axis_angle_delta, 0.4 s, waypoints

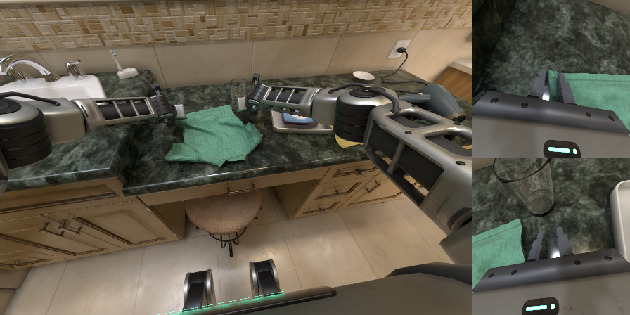R 734 -142 18, 74 5 -67, 7 -100 1, 23. L 714 162 18, 74 4 -67, 6 -100 0, 23. Base. Head -8 50. Camera 116 -11 430, 64 -9 -77, -14 -99 0

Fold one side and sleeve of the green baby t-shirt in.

right position: -1.9 -1.3 1.8; rotation: -0.04 1.00 0.00 3.0; gripper: 2.8
left position: -2.0 1.2 1.8; rotation: 0.00 1.00 0.01 3.3; gripper: 2.8
base: 0.0 0.0 0.0
head: -0.1 0.1
